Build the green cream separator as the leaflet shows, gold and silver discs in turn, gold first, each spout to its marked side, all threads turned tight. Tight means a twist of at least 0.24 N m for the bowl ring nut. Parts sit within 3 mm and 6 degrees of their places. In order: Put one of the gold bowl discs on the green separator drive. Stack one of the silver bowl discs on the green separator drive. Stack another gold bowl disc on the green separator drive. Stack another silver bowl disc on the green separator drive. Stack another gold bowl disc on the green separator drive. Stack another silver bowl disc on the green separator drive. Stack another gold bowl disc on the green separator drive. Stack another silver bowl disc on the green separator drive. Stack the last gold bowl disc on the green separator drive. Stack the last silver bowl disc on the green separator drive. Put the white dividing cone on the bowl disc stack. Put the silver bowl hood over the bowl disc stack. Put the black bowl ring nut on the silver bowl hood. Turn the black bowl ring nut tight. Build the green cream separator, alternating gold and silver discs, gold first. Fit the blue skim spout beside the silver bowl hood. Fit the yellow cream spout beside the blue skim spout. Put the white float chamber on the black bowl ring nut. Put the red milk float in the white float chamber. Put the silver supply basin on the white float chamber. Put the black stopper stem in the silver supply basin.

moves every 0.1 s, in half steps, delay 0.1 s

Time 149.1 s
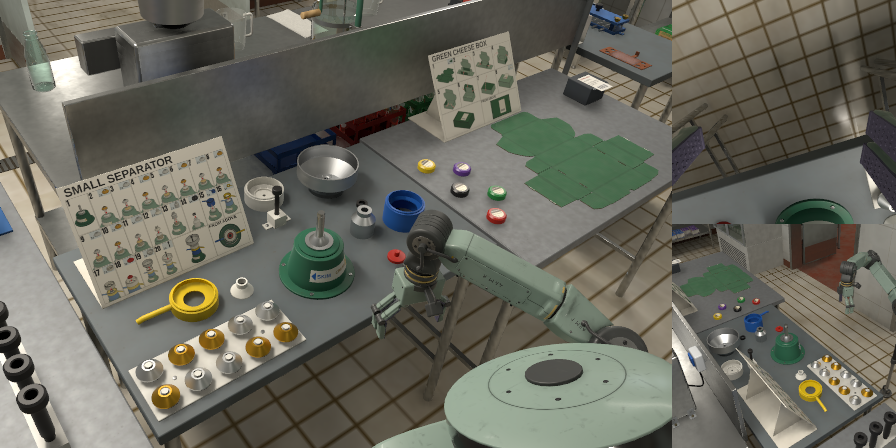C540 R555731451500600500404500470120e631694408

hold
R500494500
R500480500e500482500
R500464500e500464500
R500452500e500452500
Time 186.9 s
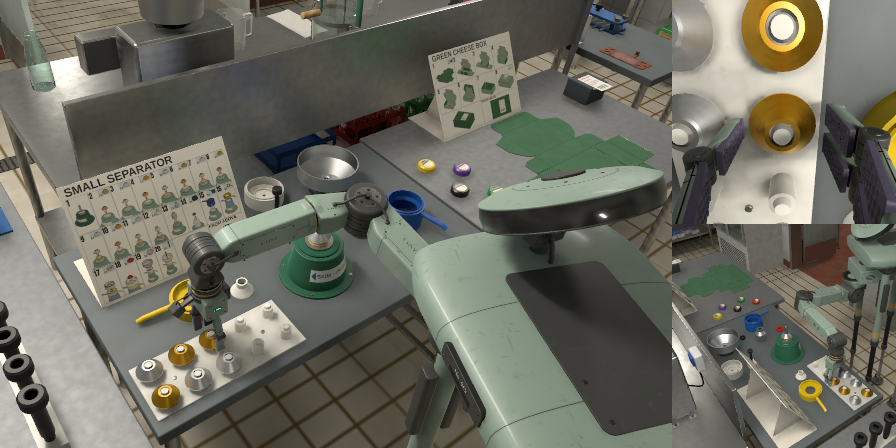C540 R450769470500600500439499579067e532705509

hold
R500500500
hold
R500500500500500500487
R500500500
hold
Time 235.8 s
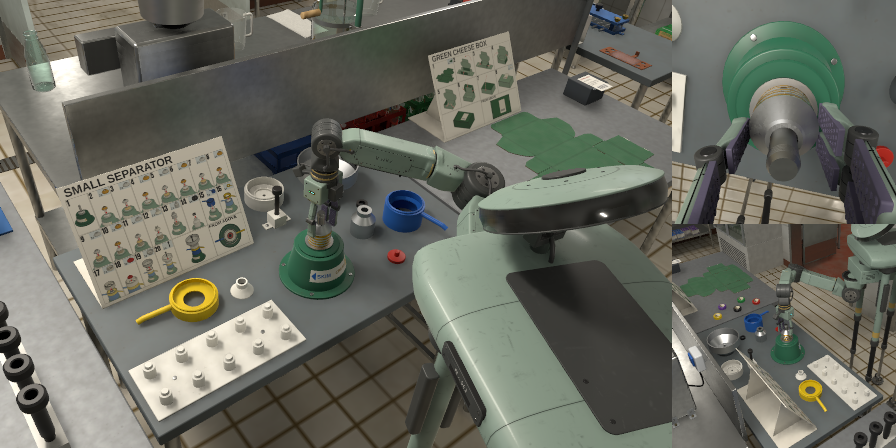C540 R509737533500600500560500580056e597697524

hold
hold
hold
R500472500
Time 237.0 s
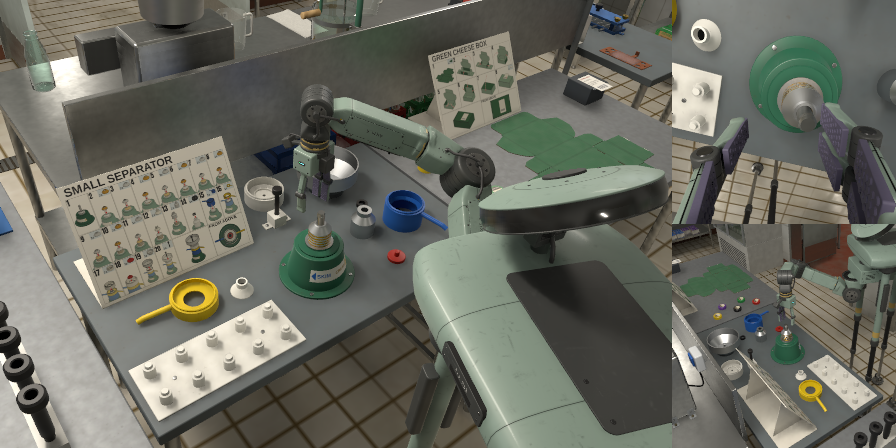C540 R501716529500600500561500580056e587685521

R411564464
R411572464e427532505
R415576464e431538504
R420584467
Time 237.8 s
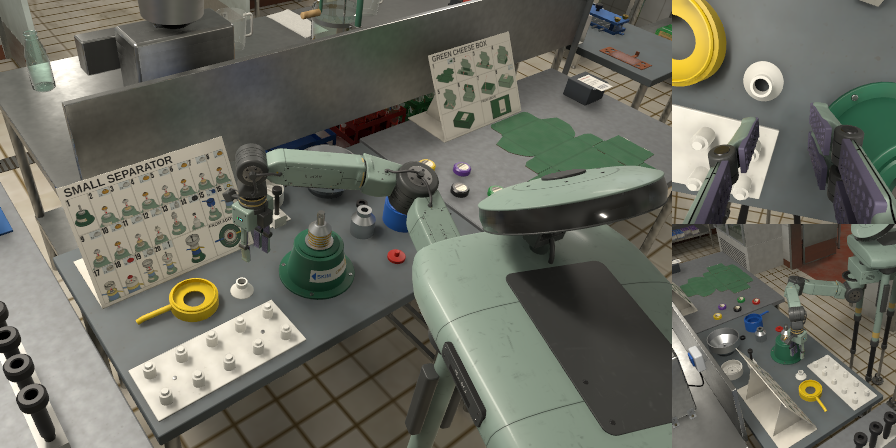C540 R469747515501600500560499580042e559697521

R466560485
R482534492
hold
hold
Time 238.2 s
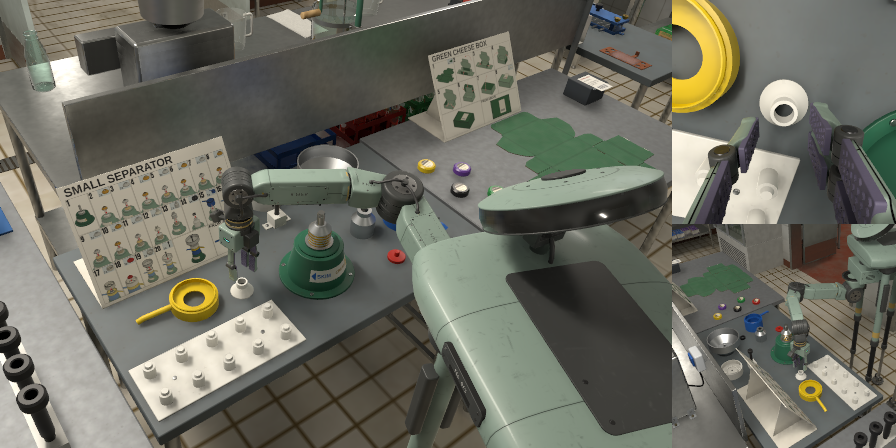C540 R463758512500600500560500580042e552703520

hold
R501520502
R501540502
R501550502
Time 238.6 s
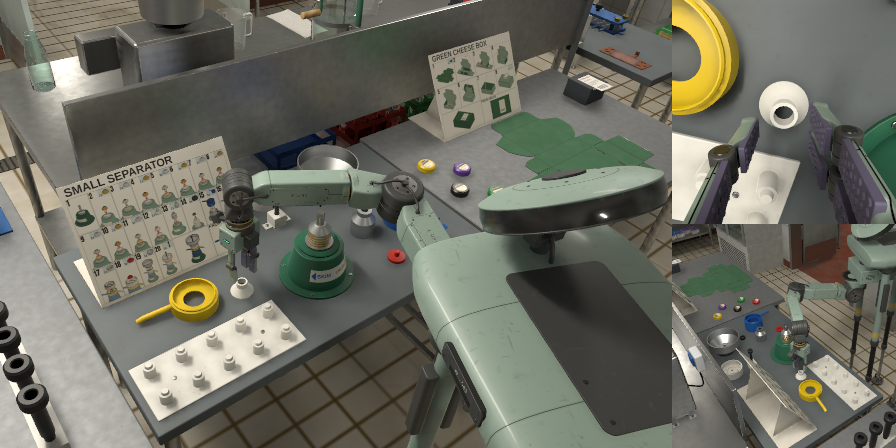C540 R463760512500600500560500580042e552704521

R500542500
R500526500
R500512500
hold
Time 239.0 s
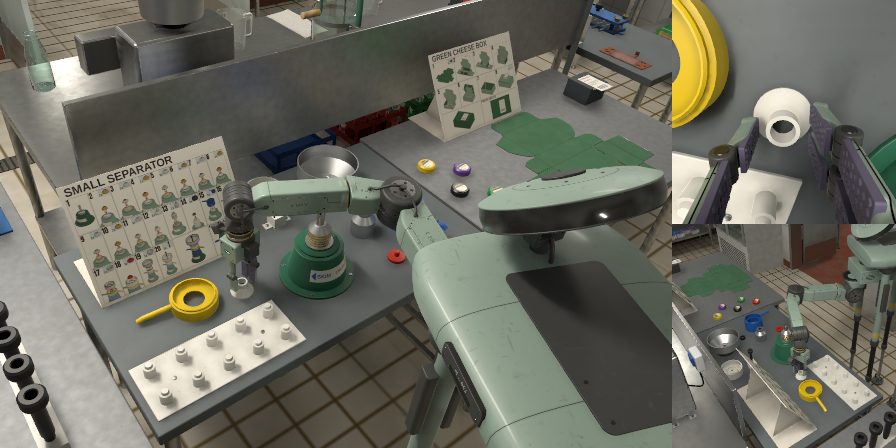C540 R463768513500600500560500580042e553708521

hold
R500500500500500500478
hold
hold
hold
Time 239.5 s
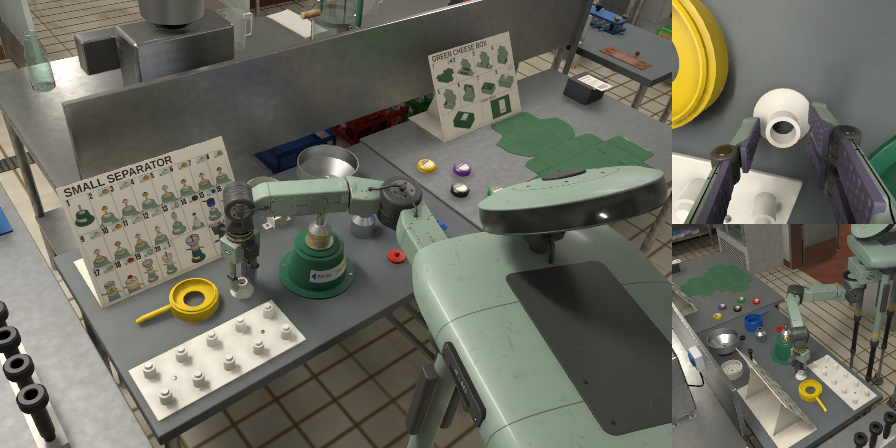C540 R463768513500600500560500580037e553708521

hold
hold
hold
hold
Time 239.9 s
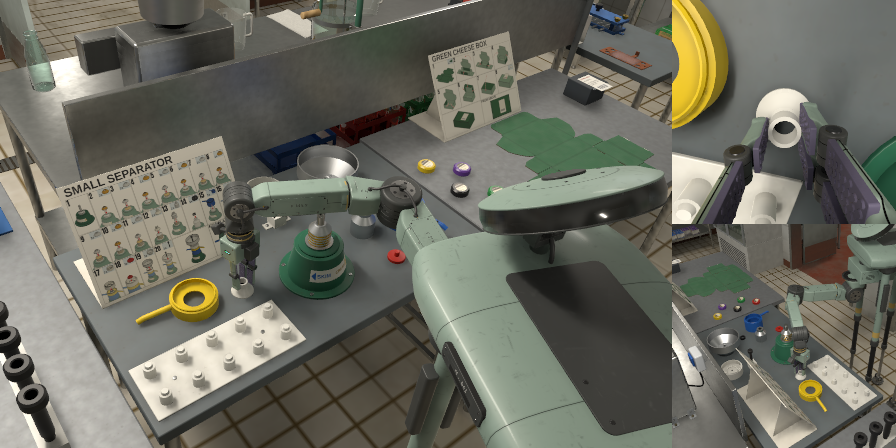C540 R463768513500600500560500580025e553708521

R502474499
R503444501
R510412505
R518398508
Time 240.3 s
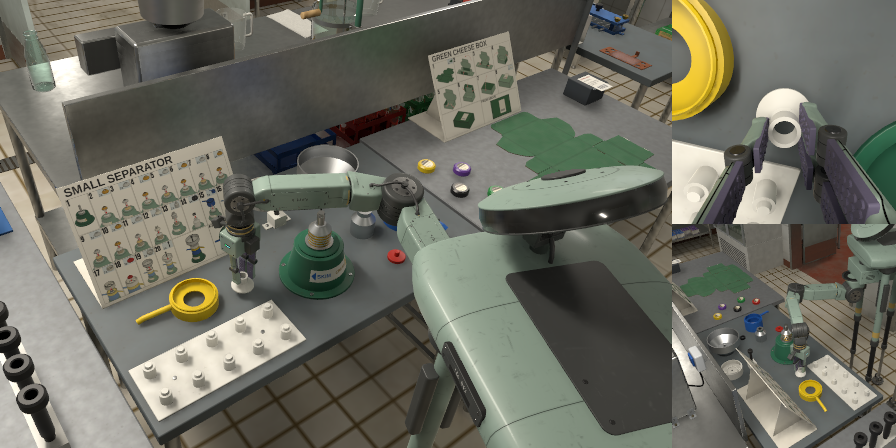C540 R463761513500600500560500580025e553705521

R531394514
R541398518
R554406522
R564410527e553466503
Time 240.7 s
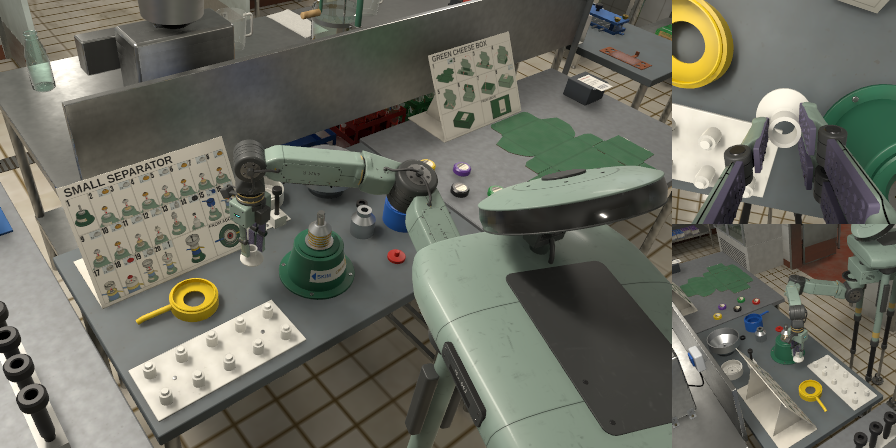C540 R470739516500600500561500580025e558695520

R572416530
R577424532
R582434534
R587442537
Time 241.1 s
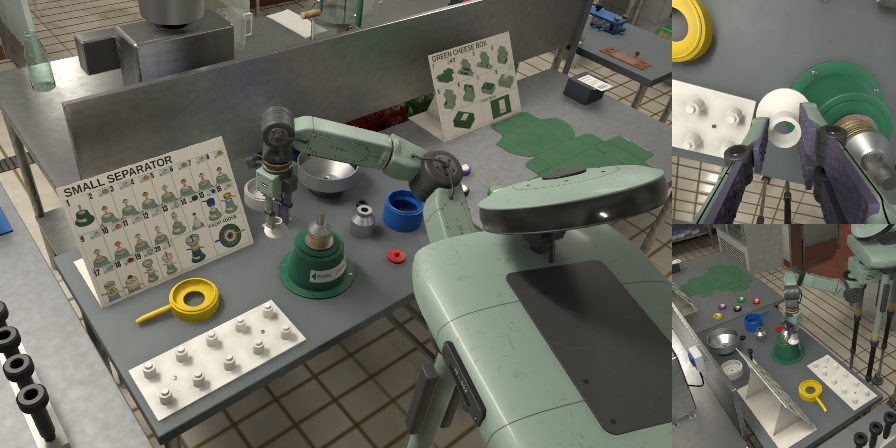C540 R485722522499600500561500580025e570688521

R593456539
R593470539
R580488533
R561500525
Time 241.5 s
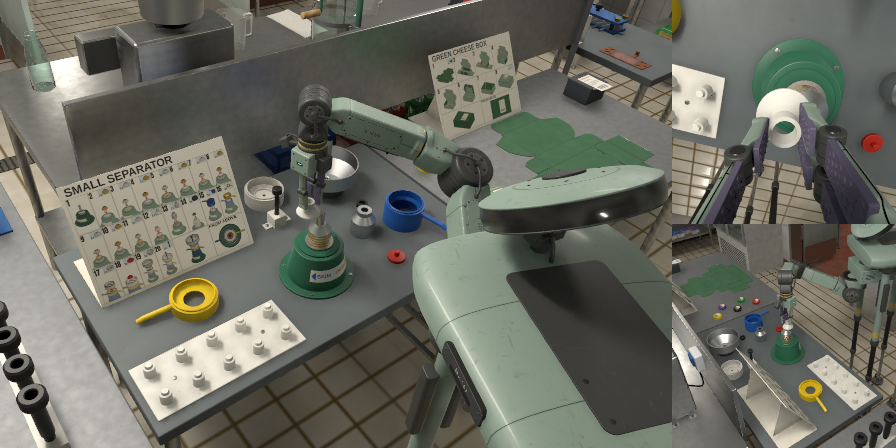C540 R503714530499600500561500580025e586685521

R531504514
R511502506
hold
hold
R498518501
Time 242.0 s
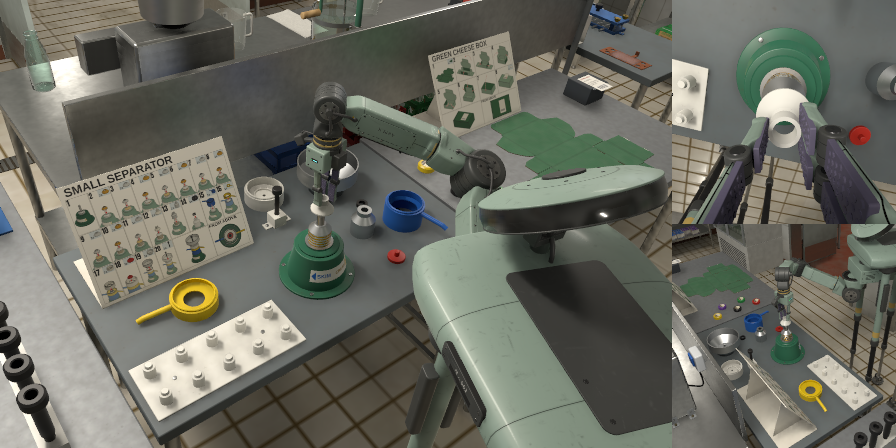C540 R509715533500600500560500580025e593686521

R498536501
R498548501
R500548500
R500546500
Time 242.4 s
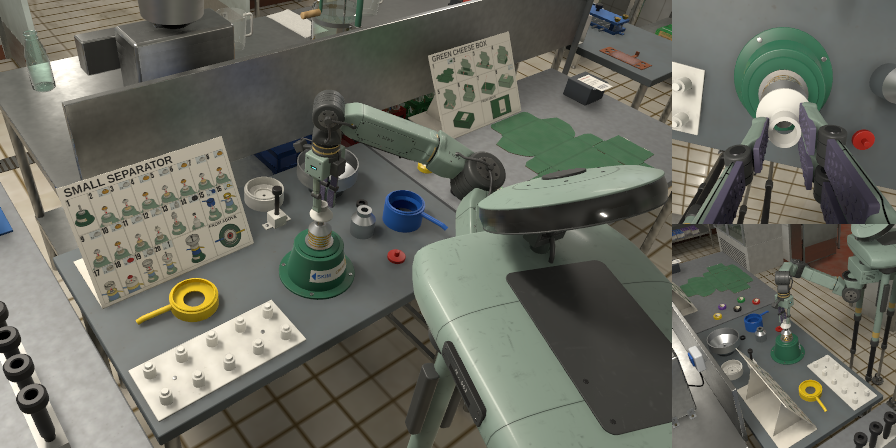C540 R509721533500600500560500580025e594688522

R500544500
R501528502500500500500
R500514500
hold
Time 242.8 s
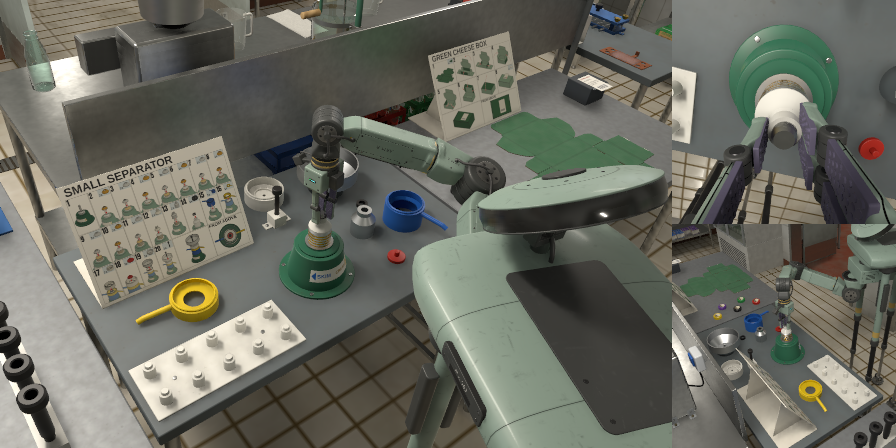C540 R509729533500600500560500580025e595692523

hold
hold
R500500500500500500516
hold
hold
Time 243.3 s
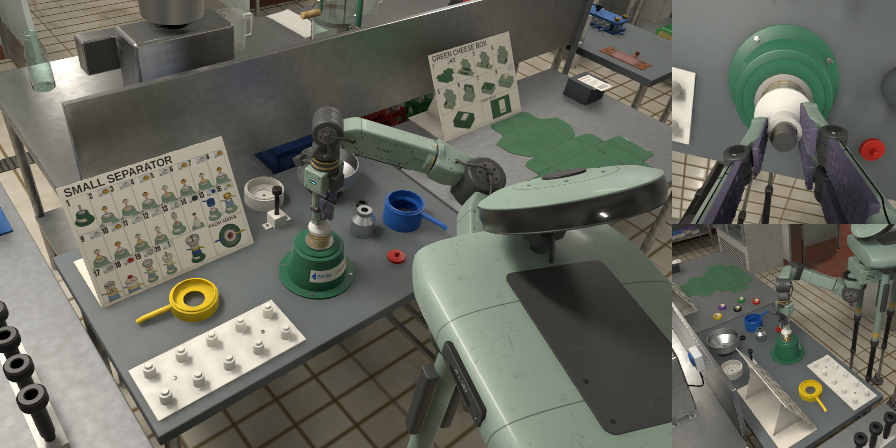C540 R509729533500600500560500580026e596692523

hold
hold
hold
R501486502500500500513
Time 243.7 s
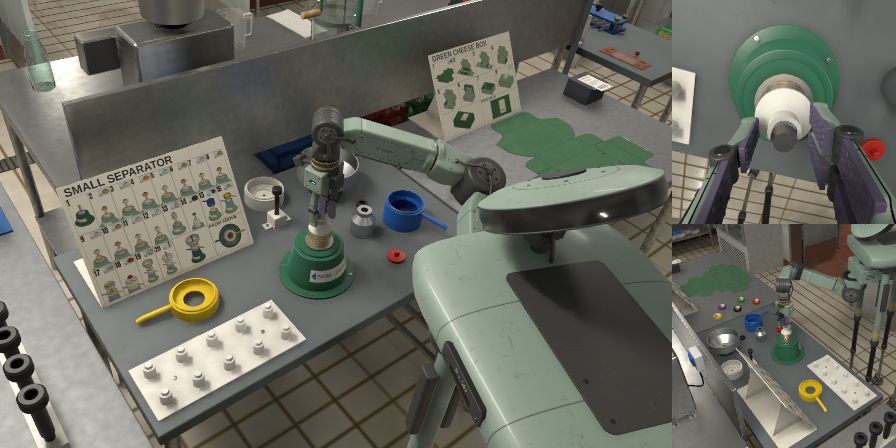C540 R509729533500600500560500580042e596693523

R501462502e492490497
R505444507
R513442516
R526458535
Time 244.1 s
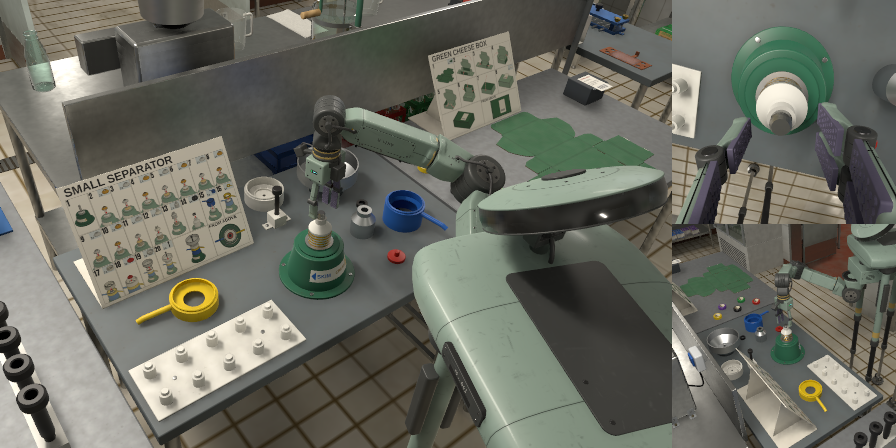C540 R510721534500600500560500580055e594691522

R543480554
R554504571
R560524577e541506495
R561536579e544502491
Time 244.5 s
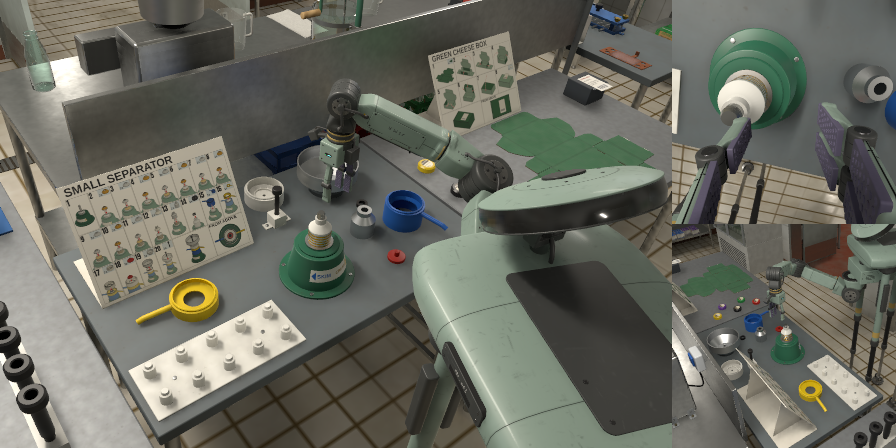C540 R518718546500600500560500580055e598689521

R564544580e541510495
R560552577
R554562571
R549572565
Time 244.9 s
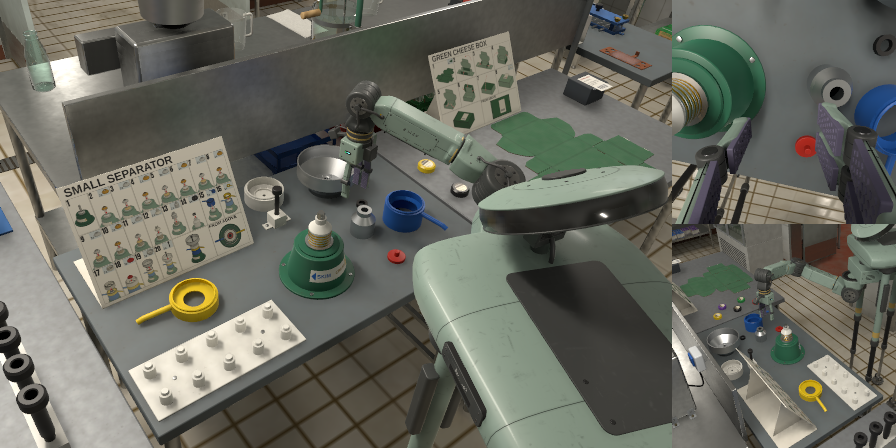C540 R531728562500600499560501580055e606692521

R546578557
R538574547
R530560538
R518540523
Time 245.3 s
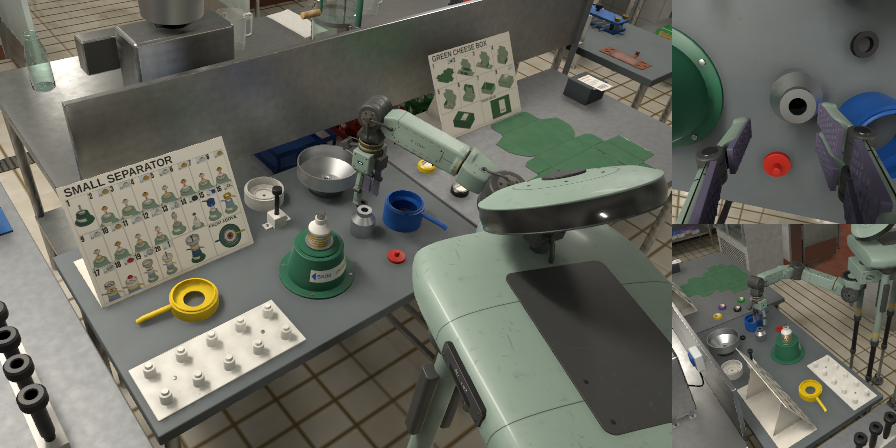C540 R539743573500600499560501580055e611700522

R506516510
hold
hold
R500520500
R501540502
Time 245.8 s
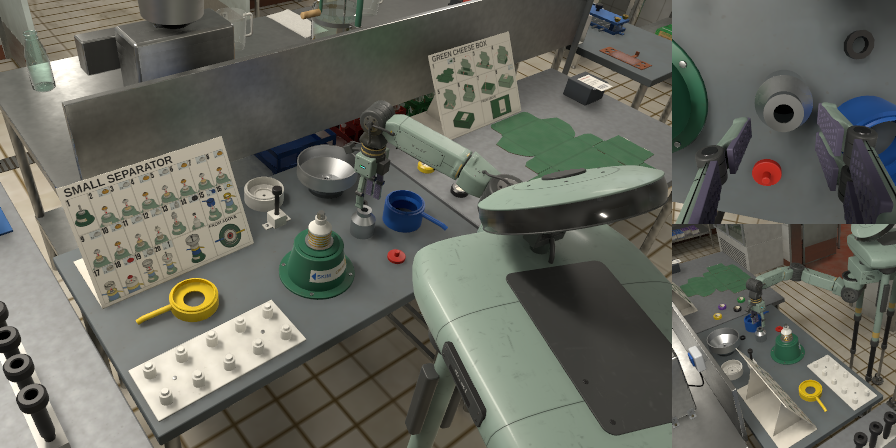C540 R541747575500600500560500580055e612703522

R501548502500502500500
R498540501
R499526498
R500514500
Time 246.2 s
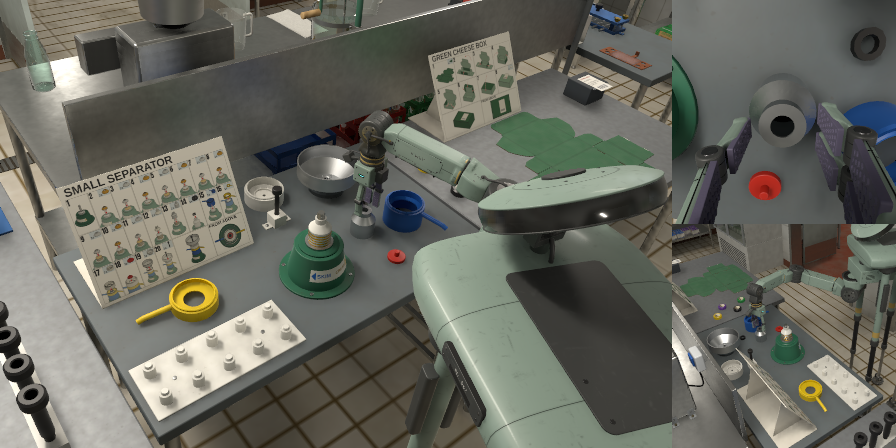C540 R541755575500600500561500579055e613707523

hold
hold
R500500500500500500479
hold
